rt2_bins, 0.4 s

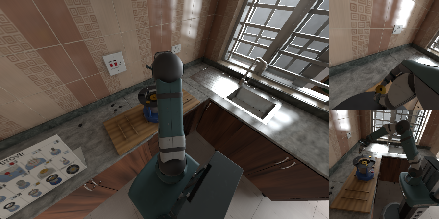R 562 -400 319, 38 19 -91, 29 -95 -8, 9, tips 16 31 124, 16 66 125, 6 44 65. Base. Head -48 50. Camera -8 116 852, 44 -48 -76, -74 -68 0

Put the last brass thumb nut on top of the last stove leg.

0 143 165 107 128 128 144 255 128 128 128 128 128 128 128 128 128 128 128 128 128 128
